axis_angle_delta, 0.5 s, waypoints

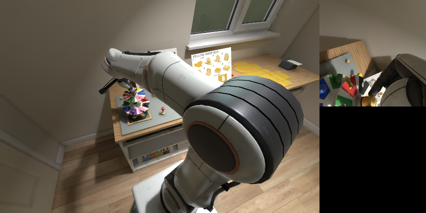R 599 13 238, 9 -41 -91, 98 19 1, 10, tips 21 44 176, 22 88 178, 10 64 89, -15 61 80, -31 59 72. Camera 13 121 688, 62 -31 -72, -44 -90 0

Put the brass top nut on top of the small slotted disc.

position: 0.3 0.0 -0.1; rotation: 0.00 0.02 -1.00 29.1; gripper: 0.0; thumb: 0.2 1.6 -0.5; index: 0.3 -1.5 -0.5; middle: 0.0 0.0 0.0; ring: 0.0 0.0 0.0; little: 0.1 0.0 0.1
